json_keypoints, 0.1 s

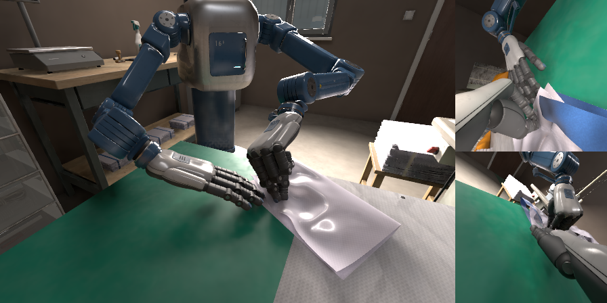R 792 -273 663, 17 11 -98, 20 97 15, 42, tips 79 147 106, 38 203 137, 6 218 145, -25 206 139, -57 174 121. L 849 -95 721, 53 7 -85, -21 98 -5, 0, tips 20 -55 177, 24 -71 178, 9 -63 95, -14 -59 84, -30 -58 76. Camera 1182 -333 1062, -83 27 -49, 31 95 0
{"right": {"points": [771.4, -287.1, 780.9, 785.5, -303.4, 658.9, 797.6, -243.5, 667.9], "thumb": [78.7, 147.4, 106.0], "index": [37.8, 203.3, 137.1], "middle": [6.2, 217.5, 144.9], "ring": [-24.8, 205.6, 138.5], "little": [-56.7, 173.9, 120.6]}, "left": {"points": [786.2, -103.4, 822.9, 847.4, -85.2, 720.8, 851.6, -104.7, 721.8], "thumb": [20.1, -55.4, 177.4], "index": [23.9, -71.3, 177.8], "middle": [9.1, -62.6, 95.0], "ring": [-14.3, -59.2, 84.0], "little": [-30.4, -57.9, 76.1]}}

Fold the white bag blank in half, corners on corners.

{"right": {"points": [771.6, -286.9, 781.4, 785.6, -303.4, 659.4, 797.7, -243.6, 668.3], "index": [37.9, 202.6, 137.8], "ring": [-24.8, 205.3, 138.9]}, "left": {"points": [786.3, -103.4, 822.7, 847.5, -85.2, 720.6, 851.7, -104.7, 721.6], "thumb": [22.3, -63.2, 175.1], "index": [24.9, -66.9, 176.8], "middle": [9.2, -62.6, 95.1], "ring": [-14.5, -59.2, 84.0], "little": [-30.0, -57.6, 75.7]}}
